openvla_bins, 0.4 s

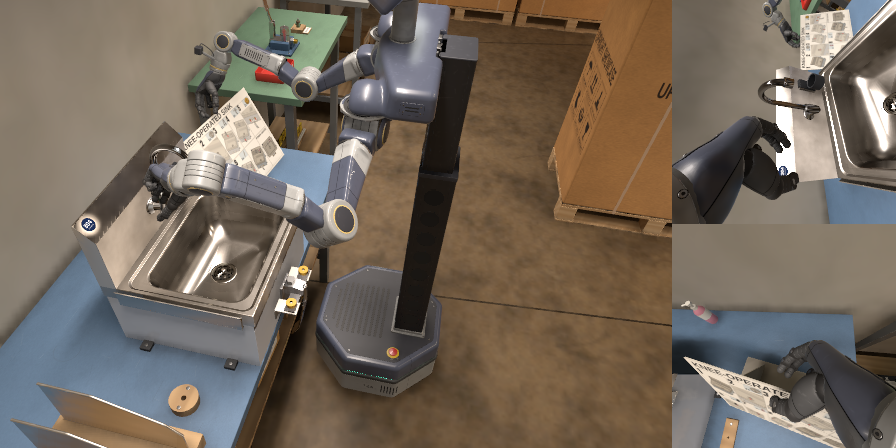R -429 -380 1710, 16 99 0, -81 14 57, 35, tips 15 22 124, 24 71 125, 6 72 125, -10 40 66, -21 39 60. L -370 -37 1062, -58 64 50, 27 74 -62, 37, tips 15 -21 124, 24 -73 125, 6 -73 125, -10 -41 66, -22 -39 60. Base. Camera 1927, 2 -72 -69

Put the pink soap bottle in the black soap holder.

136 141 136 128 128 128 93 128 128 128 128 128 128 128 128 128 128 128 128 128 128 128 128 128 128 128 128 128 99 128 128 128 128 128 128 128 128 128 128 128 128 128 128 128 128 128 128
